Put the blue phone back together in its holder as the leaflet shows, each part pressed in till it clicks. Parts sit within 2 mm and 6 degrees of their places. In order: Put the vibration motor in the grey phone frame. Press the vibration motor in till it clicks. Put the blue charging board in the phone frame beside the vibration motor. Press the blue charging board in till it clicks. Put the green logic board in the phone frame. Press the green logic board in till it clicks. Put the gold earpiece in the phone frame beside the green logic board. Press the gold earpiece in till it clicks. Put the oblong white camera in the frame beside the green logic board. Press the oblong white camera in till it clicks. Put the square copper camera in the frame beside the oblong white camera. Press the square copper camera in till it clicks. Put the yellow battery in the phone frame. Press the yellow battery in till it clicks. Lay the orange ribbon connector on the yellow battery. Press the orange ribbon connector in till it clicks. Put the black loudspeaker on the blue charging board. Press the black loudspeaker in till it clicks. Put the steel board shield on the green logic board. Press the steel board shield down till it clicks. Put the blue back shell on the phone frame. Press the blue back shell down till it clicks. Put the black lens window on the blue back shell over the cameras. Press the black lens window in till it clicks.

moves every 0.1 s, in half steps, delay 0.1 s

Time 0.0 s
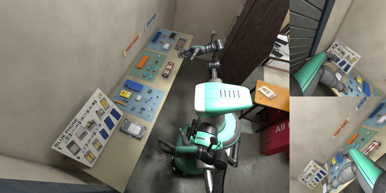C557 R565663439422520441448532579096t515488623i521606624m504606625r487607622l472604602e643720476 L527668304458541581589503545096t515512623i521394624m504394625r487393622l472396602e579721230

hold
Rm500498500
Ri498500500m500481499r500489501l500498501
Ri496500500m500456485r500458494l502476507
Ri495500500m502444462r502436467l506446496
Rm502458456r503448447l507438468
Ri498500500m502481468r502475456l504461454
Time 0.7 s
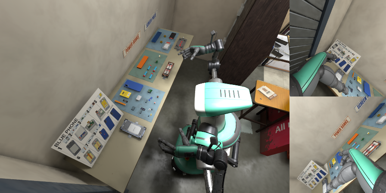C557 R565663439422520441448532579076t515488623i517605624m505553601r488551604l476564606e643720476 L527668304458541581589503545096t515512623i521394624m504394625r487393622l472396602e579721230

Rl502488462
Rm500498493
Ri499499500m500500495r500501495l501500494
R500492500t500506501i499494501
R500480500t500511501i500489501l500500499
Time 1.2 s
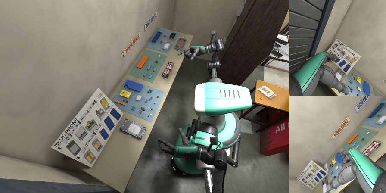C557 R565663439422520441448532579071t515488623i515604624m506543575r490540568l479539560e643720476 L527668304458541581589503545096t515512623i521394624m504394625r487393622l472396602e579721230

R500480500t500512501i500486498
Rt500511499i500487493
Rt500511494i500487486
Rt500513486i501488485
Rt500511484i501489490
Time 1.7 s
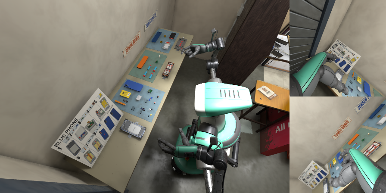C557 R565660439422520441448532579041t515507621i515582615m506544574r490540567l479539560e639719476 L527668304458541581589503545096t515512623i521394624m504394625r487393622l472396602e579721230

Rt501509488i502490496
Rt501510494i501491499
Rt501510498i501494500
R501498498t501509499 L501498498
R503492499t500504498i501494497m500500499r500500498l500500499e503492499 L503492499e507490499
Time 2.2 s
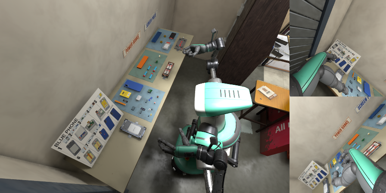C557 R565660439422520441448532579018t517523607i517568608m506544574r490540567l479539560e639719476 L527668304458541581589503545096t515512623i521394624m504394625r487393622l472396602e579721230

R504484497t500495500i500498500m501500500r500500499l501500500e508484497 L503484499e515484497
R505474498t500499500e514476496 L505476498e521474495
R505468498502500501500t501502500i500501501m500500501e516470495 L505470498501500503500e522468493
R504462497t500504500e523462492 L505462498e523458490
R504458497t500503499i501496498e527456492 L504458497e525450491
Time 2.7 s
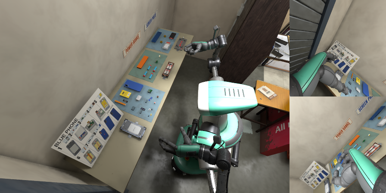C557 R566653438422520441447531579014t517526606i518566608m507544574r490540566l479539559e641714475 L528662304457540581589504545096t515512623i521394624m504394625r487393622l472396602e582716229

R503452499499500502500t501513495i502486493m500500497r500500498l500500498e523450492 L503454499e523442492
R500448500t500501500i499500500m500500499r500500501l499500500e514448491 L500448500e515438492
R498446499t500499501i499504502m500500501r500500501e509444491 L497444501e513436493
R498452499m500500502r500500501l500500501e511450492 L498452499e513444493
R500456500e513452493 L500456500e513448493
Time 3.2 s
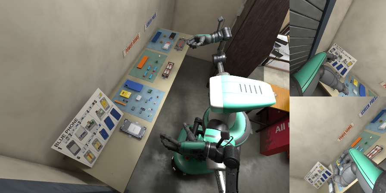C557 R566640438422520440447531579009t517529605i518564607m506543574r490540566l478539559e646700473 L528648303457540581589504545096t515512623i521394624m504394625r487393622l472396602e587700227

R502460501e517456493 L502458501e515452492
R502464501e517460493 L500462500e514454494
R500464500e514460494 L500464500e513458493
R497464501e513460493 L500464500e513456493
R500456500e510454494 L500458500e508450493
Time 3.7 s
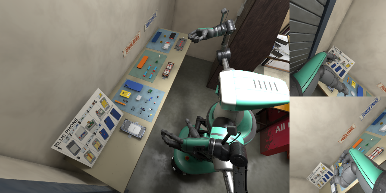C557 R566629438422520440447531579011t517528606i517565607m506543574r490540566l478539559e649689471 L529637303457540581589504545096t515512623i521394624m504394625r487393622l472396602e591687225

R500456500e514452494 L500456500e510448494
R500460500e512456495 L500460500e510452494
R500460500e507456495 L500458500e507452495
R500462500e510458494 L497460501e510452494
R499460502e510456494 L497460501e510452494
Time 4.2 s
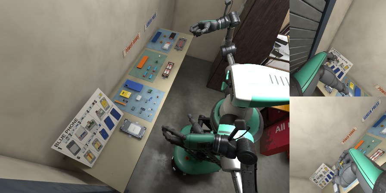C557 R566618438422520441447531579011t517528606i517565607m506543574r490540566l478539559e652677469 L529626303458540581589504545096t515512623i521394624m504394625r487393622l472396602e593674223

R499456502e505452494 L500456500e505450496
R500456500e507452495 L500456500e505450496
R498458499e507452495 L500456500e506450497
R498462499e507458495 L499462502e506454497
R499460502e505458496 L497462501e505454496
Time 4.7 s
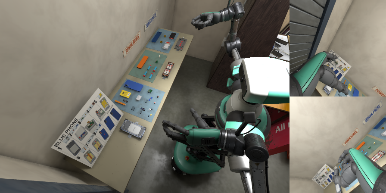C557 R566607438422520441447531579011t517528606i517565607m506543574r490540566l478539559e654665468 L528615303458540581589504545096t515512623i521394624m504394625r487393622l472396602e595661222

R499458502e505454496 L497458501e505450496
R499456502e507452495 L500456500e506448497
R498454499e505450496 L500452500e504446497
R498454499499500497500e505450496 L500454500e504448497
R499456502e505450496 L497456501e504448497
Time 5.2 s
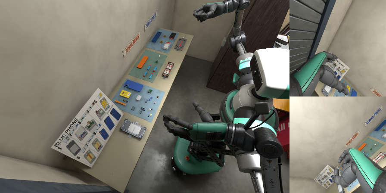C557 R566595438422520441447531579011t517528606i517565607m506543574r490540566l478539559e655653467 L528603303458540581589504545096t515512623i521394624m504394625r487393622l472396602e596648221

R499456502e505454496 L497456501e504448497
R497454501e502454496 L499454502499500497500e503446499
R498460499e501460498 L500460500e503454499
R500466500e501466498 L498466499e501464498
R499466502e503466499 L498464499e504464497
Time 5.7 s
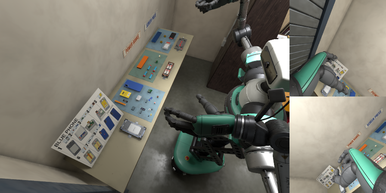C557 R565584438422520440448532579011t517528606i517565607m506543574r490540566l478539559e656640466 L528592304458541581589503545096t515512623i521394624m504394625r487393622l472396602e596635221

R499466502e504464497 L499466502e505460498
R500466500e504466497 L500466500e508460497
R500464500e505462498 L500464500e511458497
R500466500e510460498 L500466500e515456497
R500474500e514464498 L499472502e521458495
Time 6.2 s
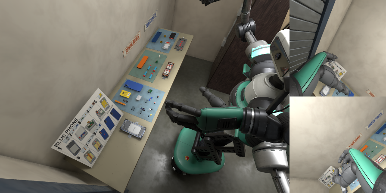C557 R565575439422520441448532579011t517528606i517565607m506543574r490540566l478539559e657631465 L527583304458541581589503545096t515512623i521394624m504394625r487393622l472396602e598624220

R500480500e509474500 L499480502e515468497
R499486502e503486499 L500488500e507482499
R497496501 Le504494500
L498498499
hold
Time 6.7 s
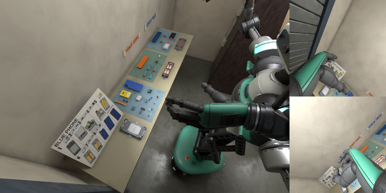C557 R565571439422520441448532579011t517528606i517565607m506543574r490540566l478539559e659625465 L527579304458541581589503545096t515512623i521394624m504394625r487393622l472396602e601617219

hold
hold
hold
B503500506
B509499517
B517498531
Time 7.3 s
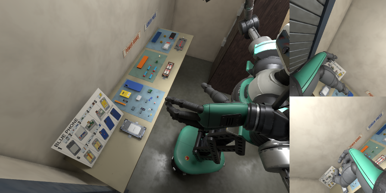C557 R564571438423520440447531579011t517528606i517565607m506543574r490540566l478539559e657625466 L528579303458541581589503545096t515512623i521394624m504394625r487393622l472396602e601617219

B524498544
B530498555
B535498564
B539498571
B541498575
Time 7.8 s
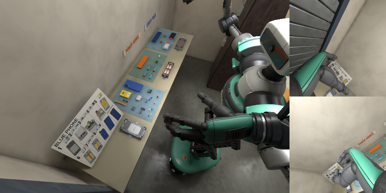C557 R537571431434520428435532569011t517528606i517565607m506543574r490540566l478539559e624625473 L523579292444541572580503560096t515512623i521394624m504394625r487393622l472396602e611617221

B541498576
B540498575
R501498498 B539498572
B536498566
B531498557
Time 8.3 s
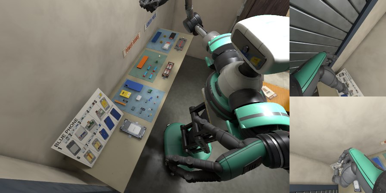C557 R495571409456520412418532548011t517528606i517565607m506543574r490540566l478539559e568625474 L521579271427541554561503580096t515512623i521394624m504394625r487393622l472396602e624617228

B525498547
B519498535
B511499522
hold
hold
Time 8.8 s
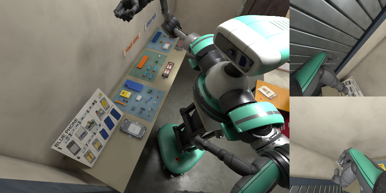C557 R474571391471521407412532534011t517528606i517565607m506543574r490540566l478539559e537625467 L522579259419541542547503588096t515512623i521394624m504394625r487393622l472396602e631617233

hold
hold
hold
hold
hold
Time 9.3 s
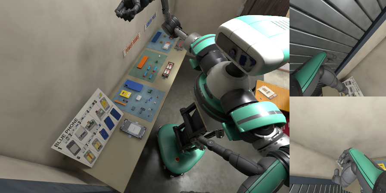C557 R476571391471520407412531534011t517528606i517565607m506543574r490540566l478539559e537625467 L523579259419540542547503588096t515512623i521394624m504394625r487393622l472396602e632617233

hold
hold
hold
R501502498
R500506491497496496500
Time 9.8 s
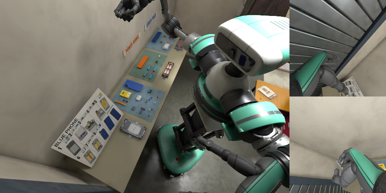C557 R476571391471520407412531534011t517528606i517565607m506543574r490540566l478539559e537625467 L523579259419541542547503588096t515512623i521394624m504394625r487393622l472396602e632617233

R502510483497492494500e501500503
R506512476493488492500e505500503
R510516467489484490500e506500505
R513522462488480485500e506502505
R518524457483478480500e508502506
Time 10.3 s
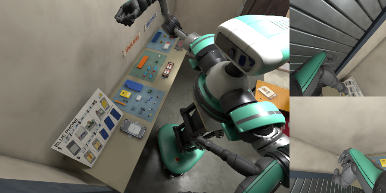C557 R477574386480517403411538525011t517528606i517565607m506543574r490540566l478539559e538626467 L523579259419541542547503588096t515512623i521394624m504394625r487393622l472396602e632617233

R520524454479476475500e508502506
R520526454476476472500e510502507
R520526454472476467500e511502508
R521522457467476460500e511502508
R518518462461478454500e513500509
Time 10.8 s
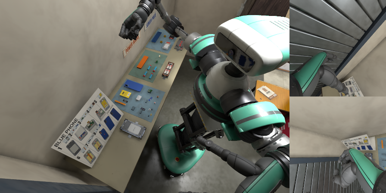C557 R483580373503499400421561497011t517528606i517565607m506543574r490540566l478539559e540626469 L523579259419541542547503588096t515512623i521394624m504394625r487393622l472396602e632617233

R512516468457482448500e517504511
R501514476454488442500e517502511
R487512486451492438500e516506508
R471514499448498432500e518504509
R454522510447506425500e519504510
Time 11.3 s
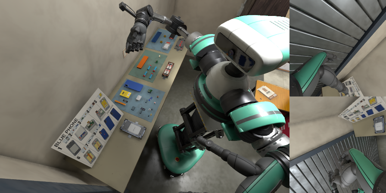C557 R485582366506456411460581457011t517528606i517565607m506543574r490540566l478539559e544627471 L523579259419541542547503588096t515512623i521394624m504394625r487393622l472396602e632617233

R436532523446512418500e521502511
R421552535448520414500e519502510
R410576547450528410500e521500511
R406606559453534405500e524502510
R411634571455538400500e527502509
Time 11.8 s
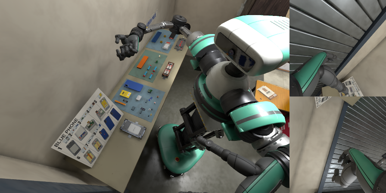C557 R464593374450434444508561421011t517528606i517565607m506543574r490540566l478539559e550628474 L523579259419541542547503588096t515512623i521394624m504394625r487393622l472396602e632617233

R425664578459544397500e527500509
R449690584465548396500
R479706586471548397500
R505698586474544403500
R521668581477540415500
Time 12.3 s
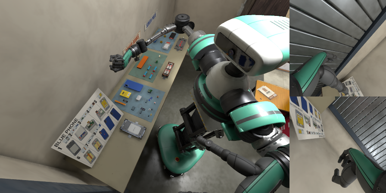C557 R445641397400499492507517402011t517528606i517565607m506543574r490540566l478539559e557628476 L523579259419541542547503588096t515512623i521394624m504394625r487393622l472396602e632617233

R530638572478534430500e520496506
R534614565480530440500e520502506 Le501498498
R539600559480528444500
R543584552478526448500
R548584546479524450500
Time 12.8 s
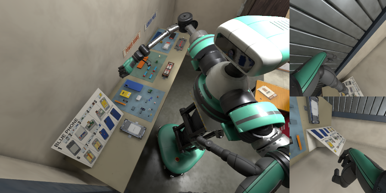C557 R454680417420559514482499402011t517528606i517565607m506543574r490540566l478539559e563626478 L523579259419541542547503588096t515512623i521394624m504394625r487393622l472396602e632617233

R548566539480522456500
R546556533480520460500
R543548529480518465500
R540540523481516467500
R537534520484516471500
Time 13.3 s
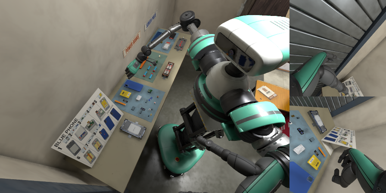C557 R467699427453587512461492408011t517528606i517565607m506543574r490540566l478539559e567625478 L523579259419541542547503588096t515512623i521394624m504394625r487393622l472396602e632617233

R535528516483514476500
R530522511485512481500
R525516509489510483500
R519512508490510485500
R512508507492508489500
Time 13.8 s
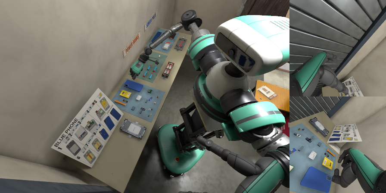C557 R477707431473596504449489415011t517528606i517565607m506543574r490540566l478539559e569624479 L523579259419541542547503588096t515512623i521394624m504394625r487393622l472396602e632617233

R510506503495504493500
R506502501497502496500
R502500501
hold
hold
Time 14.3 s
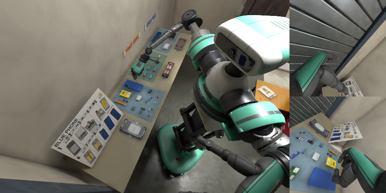C557 R479708432479598500444488418011t517528606i517565607m506543574r490540566l478539559e570624479 L523579259419541542547503588096t515512623i521394624m504394625r487393622l472396602e632617233

R508500493501498503500t500501500i500499500
R519500481503496506500t500503499i500497499m500500498r500500498l501500499
R536502465504494509500t500501500i500499500m499500500r500501500l501500500
R548506451505492512500t500503499i500498499m500500499r500500499l500500499
R558512440503490511500t500500501i500500501m500500501r500500501l500500501
